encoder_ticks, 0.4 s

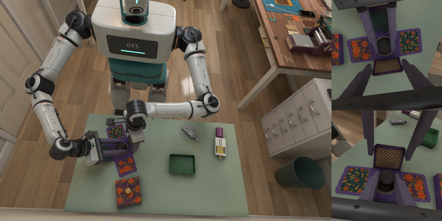R joints 65 26 -66 70 -68 82 -79, 481 -17 29, -31 68 -67, 91 41 0, 38. L joints 76 19 -69 96 -103 101 7, 459 29 71, 5 -11 -99, -91 -42 0, 83. Torso joints 305. Base. Camera 730 111 861, -49 7 -87, -6 99 11
2783,2347,1301,2840,1269,2982,1152,38,2908,2265,1266,3143,872,3194,2133,83,305,0,0,2048

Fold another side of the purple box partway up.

2783,2346,1300,2840,1267,2981,1154,34,2934,2226,1244,3089,881,3173,2127,97,304,0,0,2048
